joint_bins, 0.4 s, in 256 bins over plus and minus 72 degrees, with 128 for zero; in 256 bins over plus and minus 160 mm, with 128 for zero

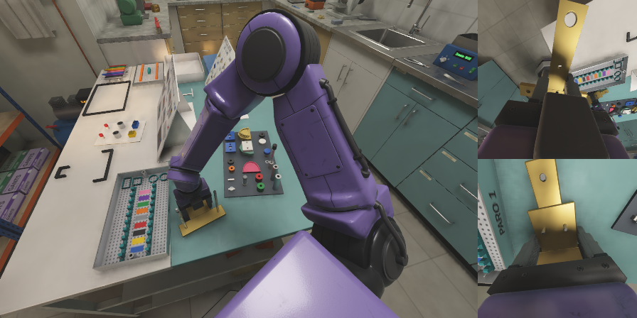R joints 139 5 22 117 132 35 50, 423 -132 15, 1 1 -100, -17 -98 -1, 72. L joints 155 -15 -28 83 54 -98 35, 522 319 316, 0 0 -100, 51 -86 0, 34. Torso joints 737. Base. Head -40 49. Camera 111 -50 600, 50 -42 -75, -64 -77 0

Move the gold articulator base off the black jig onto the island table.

126 129 128 127 128 129 127 237 128 128 128 128 128 128 128 69 128 128 128 128 128 128
